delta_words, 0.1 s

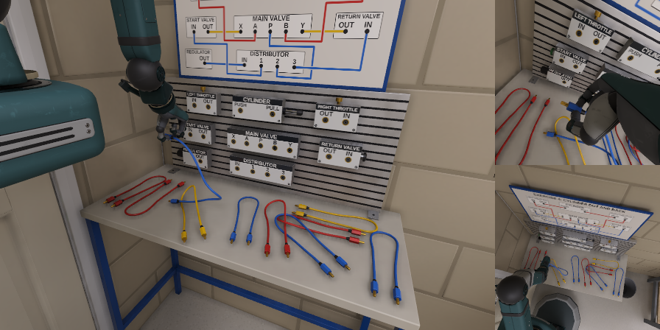R -218 246 735, -26 95 15, 58 3 82, 0, tips 18 35 106, 19 57 106, 7 45 63. Camera 466, 1 39 92, 100 -2 0

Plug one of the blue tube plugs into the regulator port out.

R right 5 up 49 away 14 tipaway 0 close 1t503517490i504484491m500500501
